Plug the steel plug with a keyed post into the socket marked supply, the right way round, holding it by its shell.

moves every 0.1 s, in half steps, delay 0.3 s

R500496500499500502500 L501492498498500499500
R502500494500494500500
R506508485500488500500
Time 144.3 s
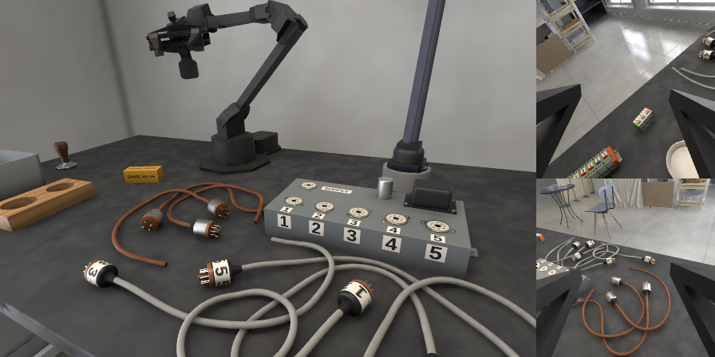C522 R448500435510530405401511493066 L637501291425531442457543579066

R515518471501474496500
R524528459502462494500
R533534451502452492500
R536536446505450491500
R535536443508450494500
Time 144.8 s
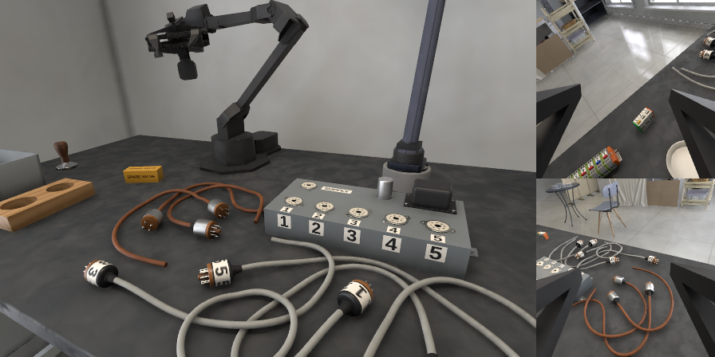C522 R449501433515530406401512488066 L637501291425531442457543579066

R534534439509450498500
R533538435512450501500
R535540429513450506500
R537546423514452510500
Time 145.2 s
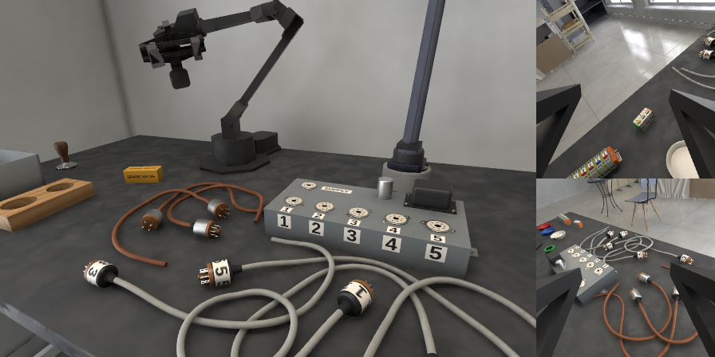C522 R454506426540531414408517464066 L637501291425531442457543579066

R540552420513454514500
R544558413511458520500
R545564407511460526500
R548568399508462531500
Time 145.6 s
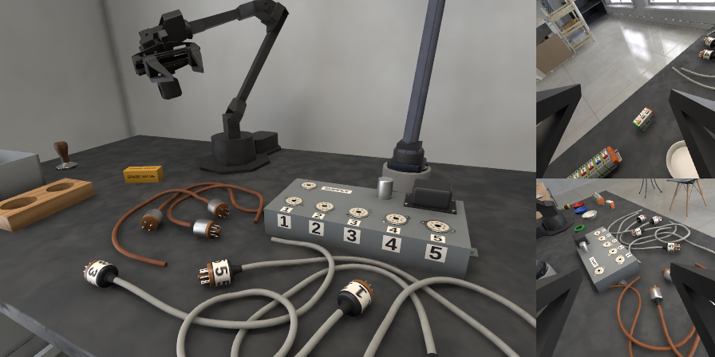C522 R460514416561537430421521442066 L637501291425531442457543579066

R549574393504464537500
R550576392501468540500
R549578389497472541500
R547578389494476542500
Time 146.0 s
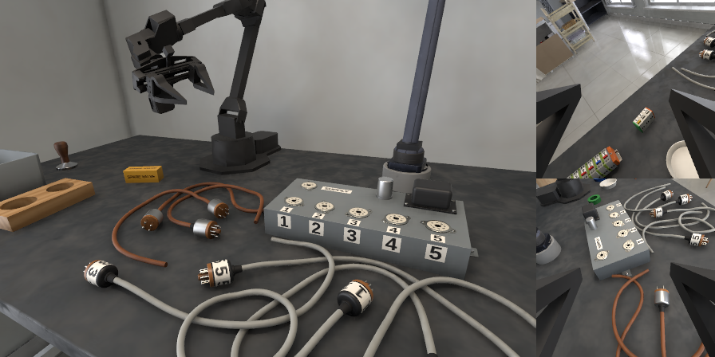C522 R468524402571549449434519427066 L637501291425531442457543579066

R545580388489480545500
R543582387487482546500
R542584389482482547500
R538578398482484543500
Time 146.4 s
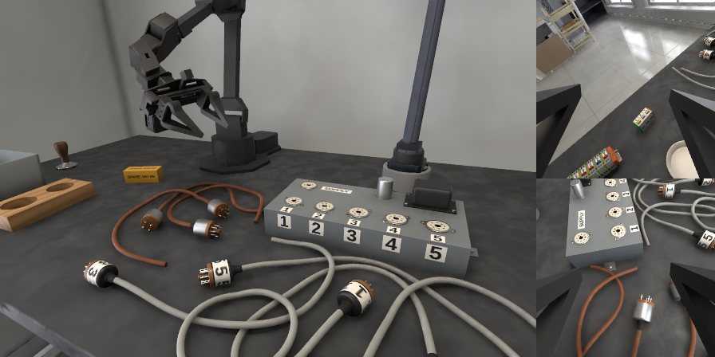C522 R476538387567564461444508418066 L637501291425531442457543579066

R533566414483486539500
R526548431485490529500
R517532447487494523500
R511516462489496516500
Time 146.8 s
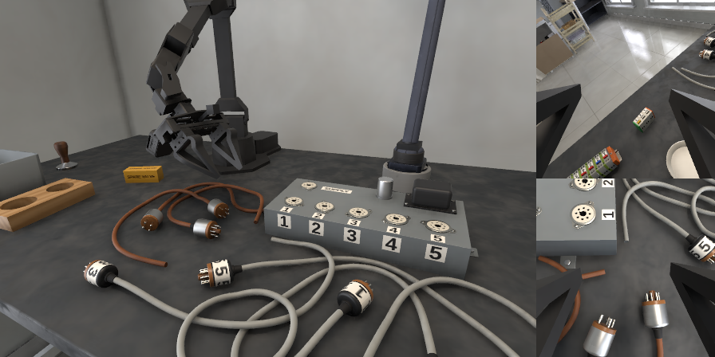C522 R483553371554576463453491412066 L637501291425531442457543579066

hold
R503492482493498504500
hold
R502486486494498500493
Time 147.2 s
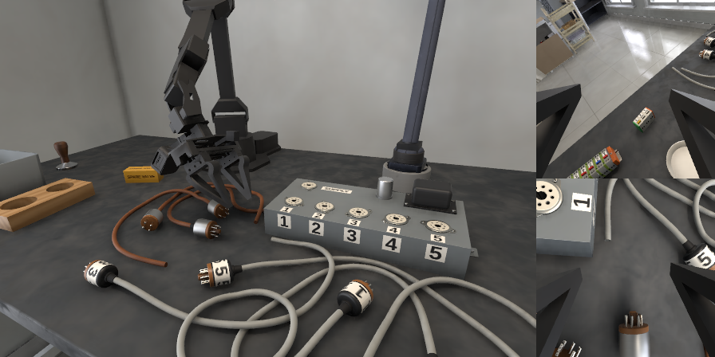C522 R487562364544581461458481411066 L637501291425531442457543579066

R491490489496500499500
R474494495501502498500
R452500501504504495500
R430506503507504491500
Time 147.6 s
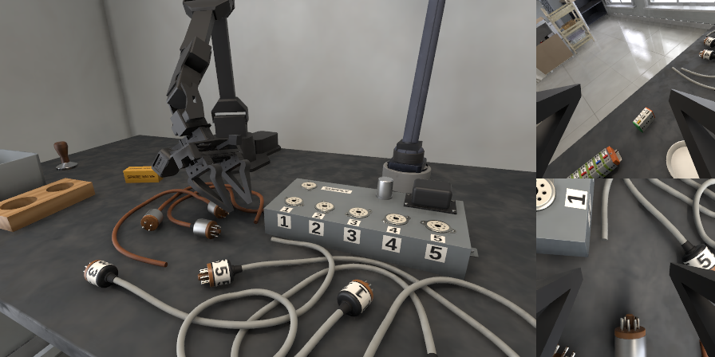C522 R487563363543581461459479411061 L637501291425531442457543579066

R422514505508504486500
R423522507509504482500
R434526506507504481500
R448526502507502483500
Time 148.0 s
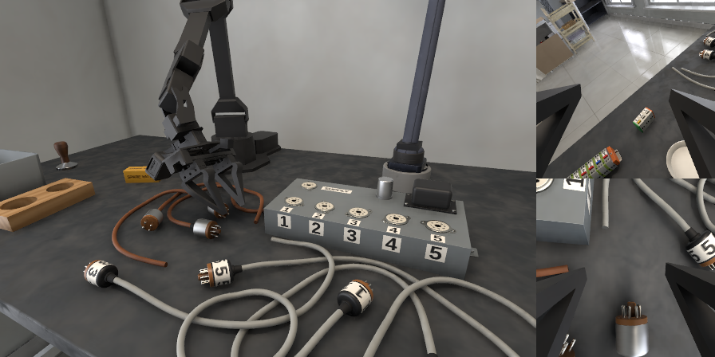C522 R482565364545582464458483411059 L637501291425531442457543579066

R464522496506502485500
R477516493503500488500
R486510492502500492500
R491504489
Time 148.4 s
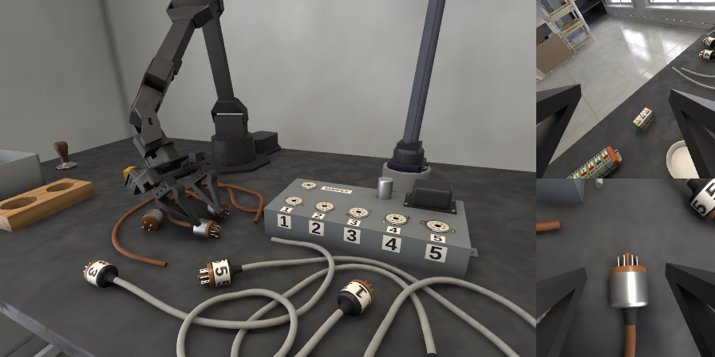C522 R472570367552580469456494411059 L637501291425531442457543579066

R493498488
hold
hold
hold
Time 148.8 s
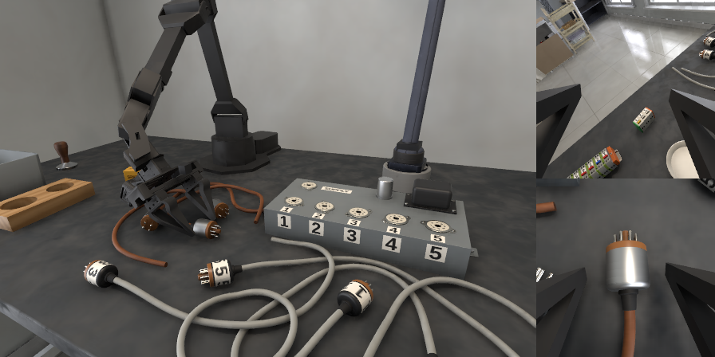C522 R469574367556578472455500410059 L637501291425531442457543579066

R496492486496500501494
R498496485495500503500
R498498485
R500496485
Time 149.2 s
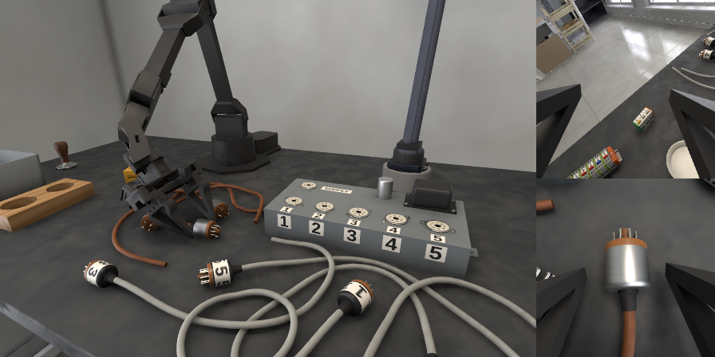C522 R469575367556578473456501410059 L637501291425531442457543579066

R502494486
R502492486496498501500
R501490488
R501488488496498501460
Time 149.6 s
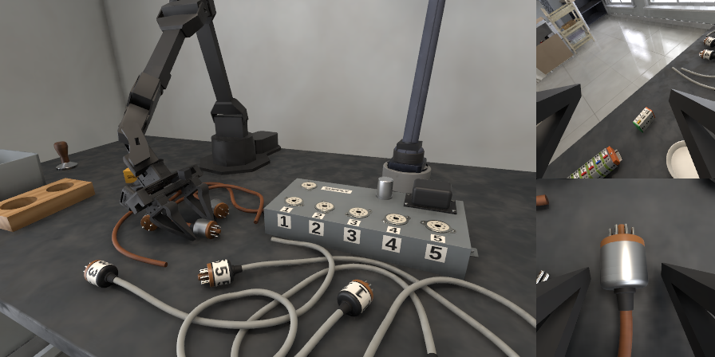C522 R469576367556578472455500411053 L637501291425531442457543579066

R501488490496498501460
R501488490496498501460
R501488488496498501460
R501488488496498501466
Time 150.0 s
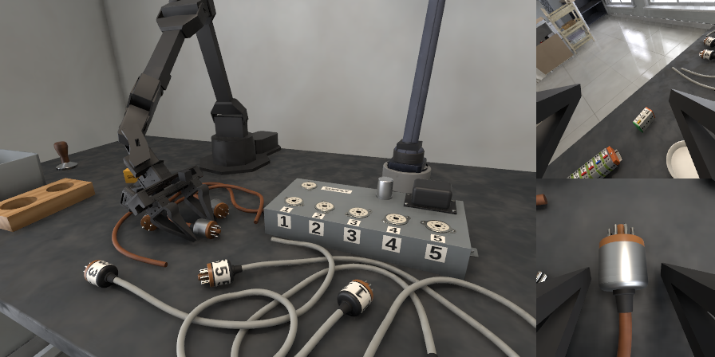C522 R469577367556578473455501411048 L637501291425531442457543579066

hold
hold
R501488490
hold
hold
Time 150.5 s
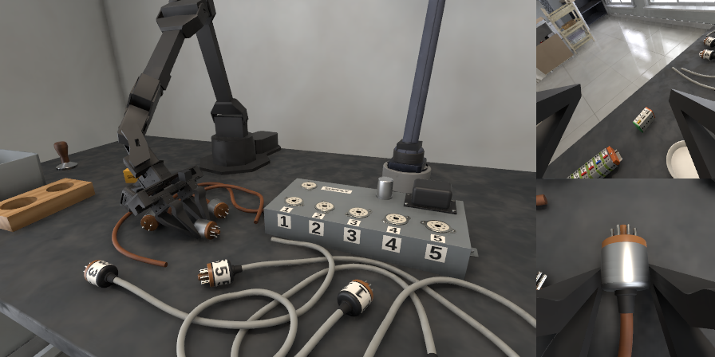C522 R469577367556578473455501410030 L637501291425531442457543579066

R506478493484488506500
R512468495472474511500
R523458498455456518500
R534446499441444523500
R540440499434436527500
R541436501430434528500
R538434507429434530500
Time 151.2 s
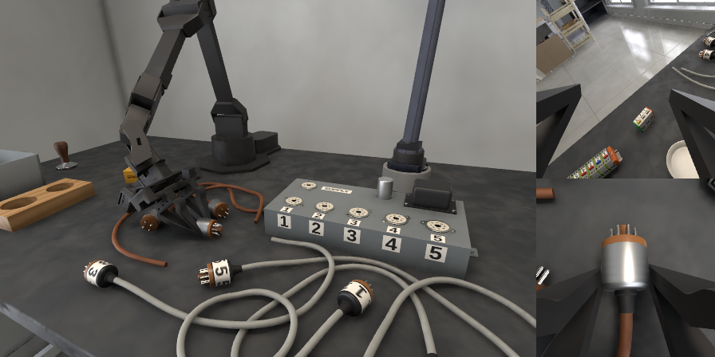C522 R470576367556578472466490406030 L637501291425531442457543579066

R535432514427436531500
R531430523428438533500
R529426531425440537500
R521420543424444539500
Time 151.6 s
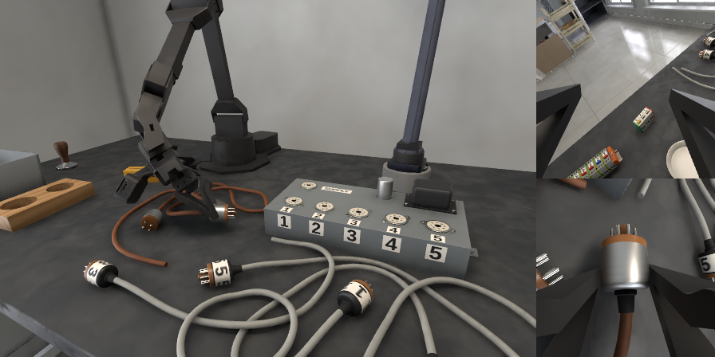C522 R476569368557575466505455411030 L637501291425531442457543579066

R513414558423450542500
R503414576428462542500
R492414587432476541500
R482420593437488538500
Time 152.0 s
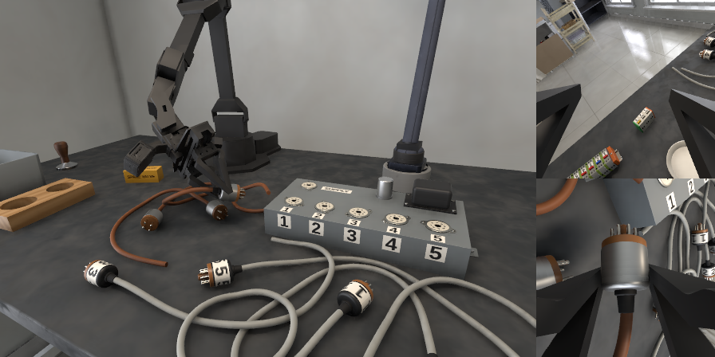C522 R480561374557570458543431443030 L637501291425531442457543579066

R478426591441498537500
R474434584443502540500
R468438574443506546500
R461442557440504558500
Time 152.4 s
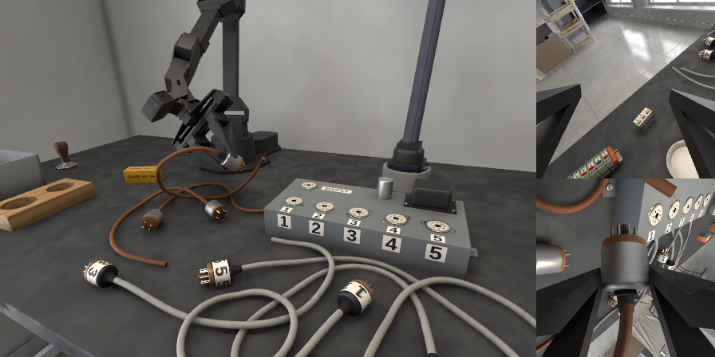C522 R481549387552564443567428480030 L637501291425531442457543579066

R450446538441500566500
R437458494450488571500
R430472453463476571500
R447490418475462564500
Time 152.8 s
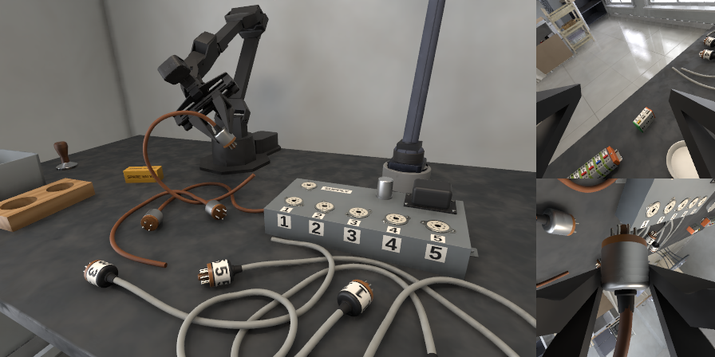C522 R476540399537554425583444501030 L637501291425531442457543579066

R476500402482452557500
R531516407487442546500
R584530424492434535500
R623534450496432522500
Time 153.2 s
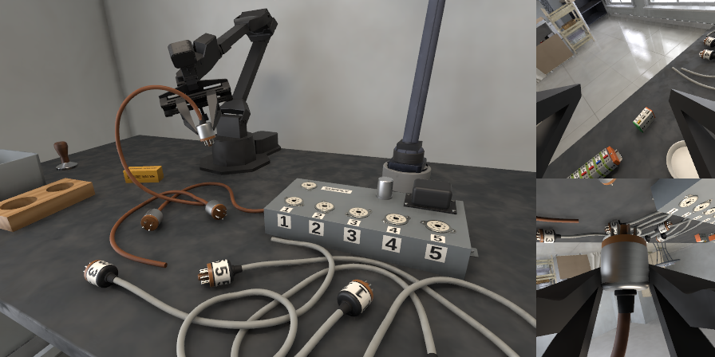C522 R467537396528549417596482521030 L637501291425531442457543579066

R641534472499436512500
R647530488503442505500
R645528496506446502500
R631522500506454500500
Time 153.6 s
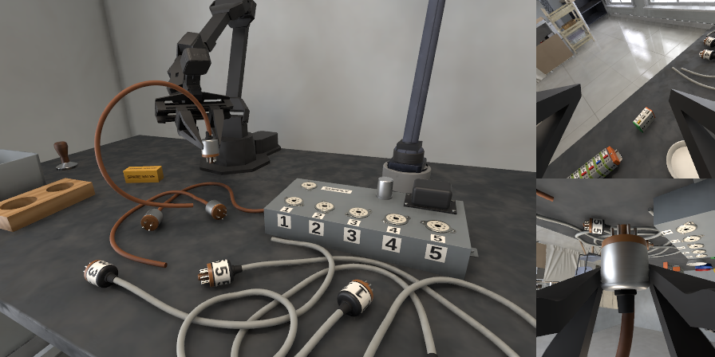C522 R476543385543553427585503553030 L637501291425531442457543579066

R610516502504462499500
R583508501502472499500
R559500498500480500500
R535494493498488499500
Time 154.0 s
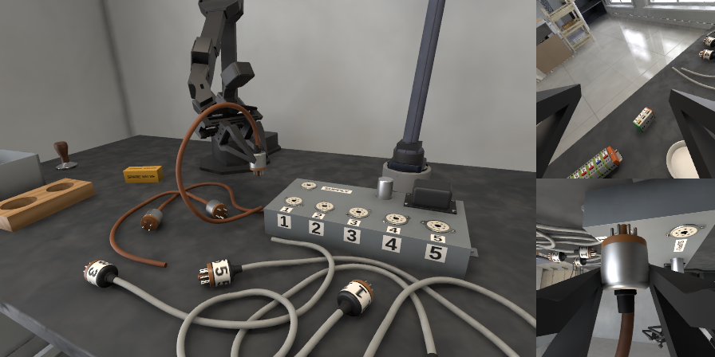C522 R499550386562557446565501576030 L637501291425531442457543579066

hold
R509488490
hold
R507488491
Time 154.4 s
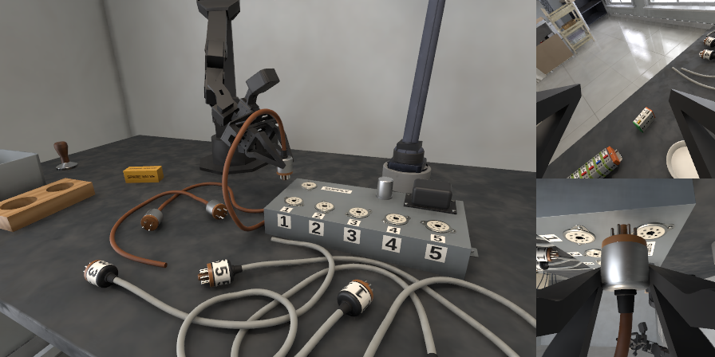C522 R509553388568559457554499584030 L637501291425531442457543579066

R516498496498500499500
R529506502499500502500
R541510503
R548508506498498499500
R546502501
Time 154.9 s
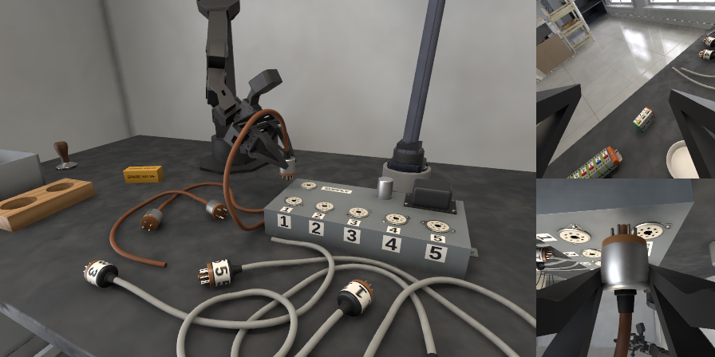C522 R510553387569559457554499584030 L637501291425531442457543579066

R538496496497500497500
R529492494
R519490491
R513488491494500498500
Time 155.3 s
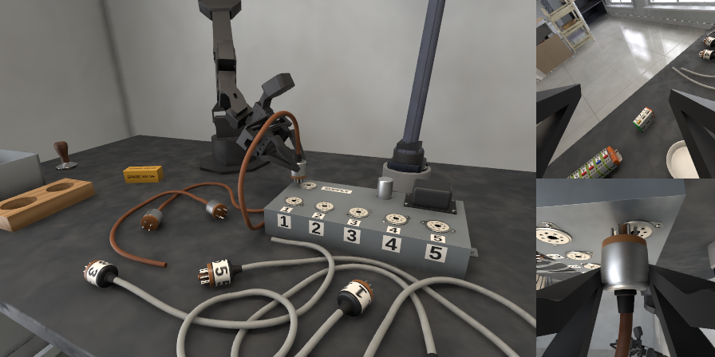C522 R516555388568560458553499585030 L637501291425531442457543579066

hold
hold
hold
hold
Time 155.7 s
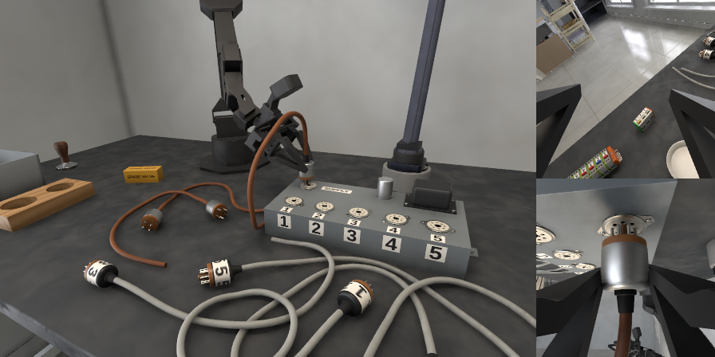C522 R519556389568559458554498584030 L637501291425531442457543579066

R506492493497498497500
R504494495495498496500
R504496495
R502496494497500497500
R499500498501500498500
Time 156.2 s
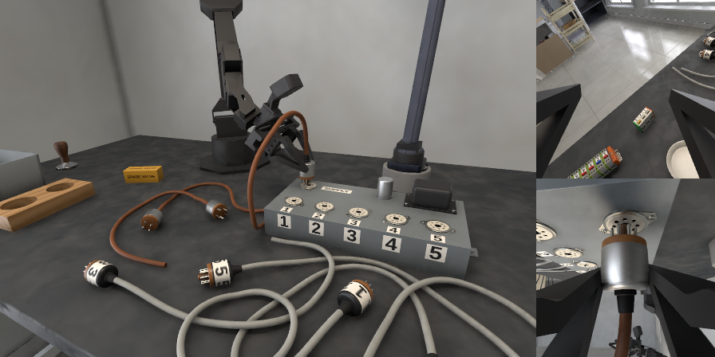C522 R520555388568559457554499584030 L637501291425531442457543579066

R498504499502500499500
R496508501502500501500
R494510500
R494510500503500503500
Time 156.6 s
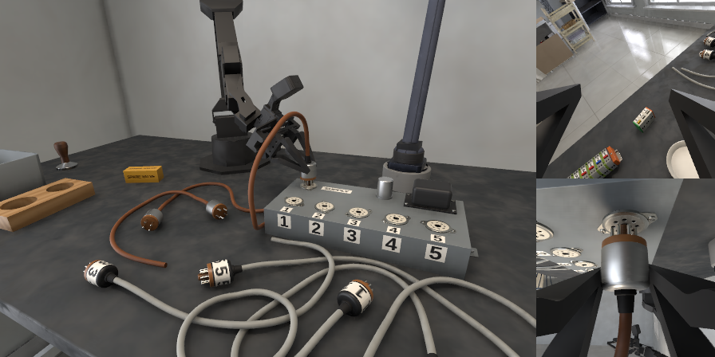C522 R520556388569558457553499585030 L637501291425531442457543579066

hold
hold
hold
R492516506503500505506
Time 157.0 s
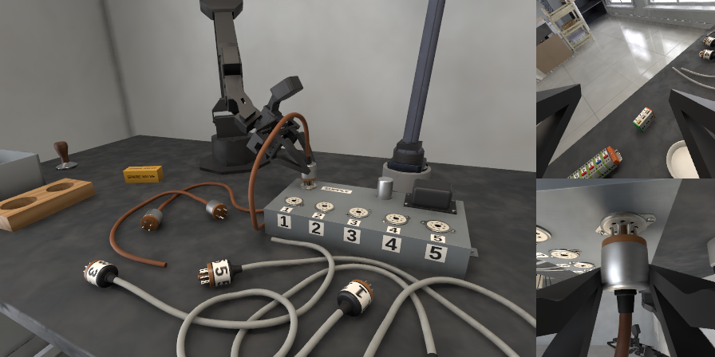C522 R520556388570558458553498585030 L637501291425531442457543579066

R491520510
R490512505502498507500
R492502500500498508500
R490500499501500511500
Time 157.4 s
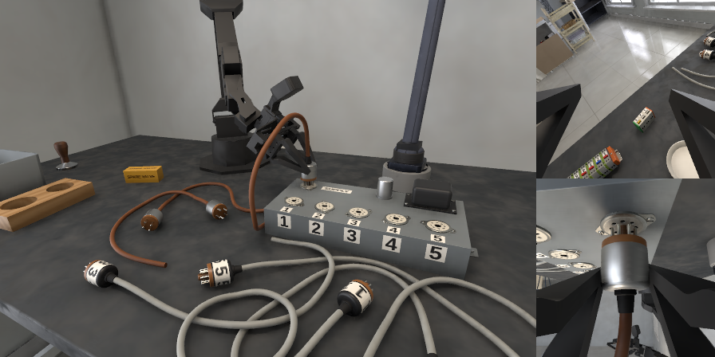C522 R520556388570558458553498585031 L637501291425531442457543579066

R490500497501500513500
R492500498504500516500
R492502498507500519500
R492502500512498524500
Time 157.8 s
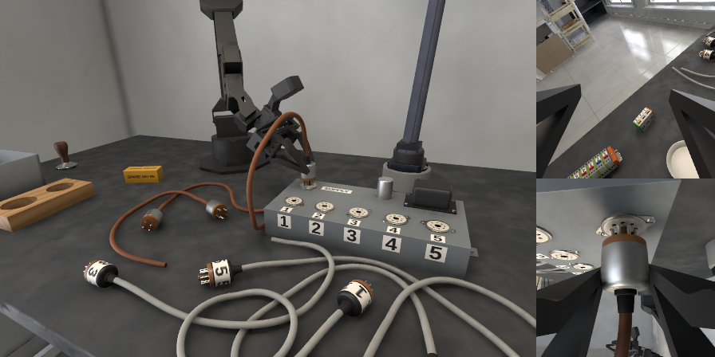C522 R520556388569559459552498585031 L637501291425531442457543579066

R494504500515498527500
R495512503518496532500
R496520505520494533500
R496522507521492535500
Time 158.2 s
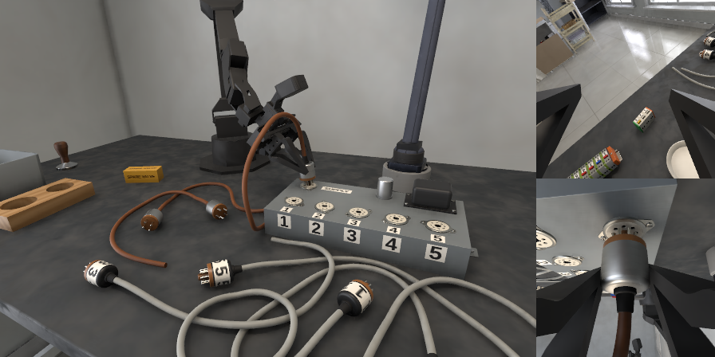C522 R519557388564567461553498584031 L637501291425531442457543579066

R493522509521492535500
R491522510521494535500
R488522511523494536500
R486522513523494536500
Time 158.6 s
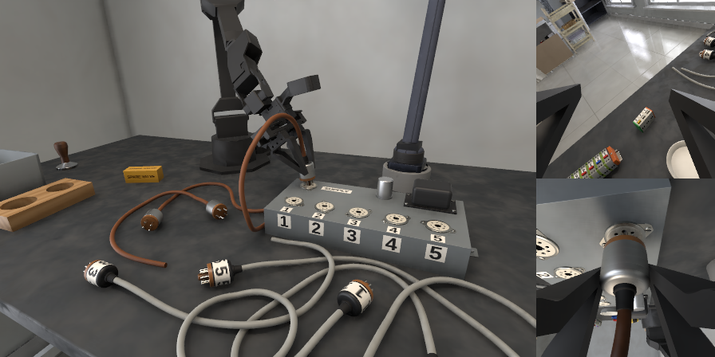C522 R519557388553579469554496584031 L637501291425531442457543579066

R486522513523494536506
R484522512521496535500
R487520511518496530500
R487518509516496525500
